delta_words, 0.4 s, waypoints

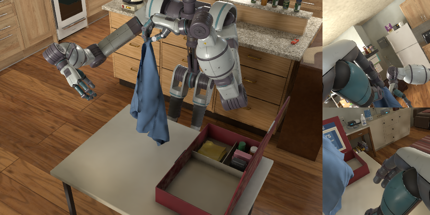R -328 978 1431, 66 75 11, 17 0 -99, 60, tips 21 18 153, 30 98 154, 6 99 154. L -45 666 1375, -57 79 23, 75 62 -22, 0, tips 22 -46 153, 31 -63 155, 7 -61 154. Base. Camera 1360, 1 60 80, 100 -1 0

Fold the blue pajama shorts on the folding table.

R right 10 up 3 near 11 ccw 4 open 1t500500500i500499500m500500500 L right 6 away 10 tipnear 2 cw 11 tipright 1 open 1t503472488i498520491m500508496 B500500500
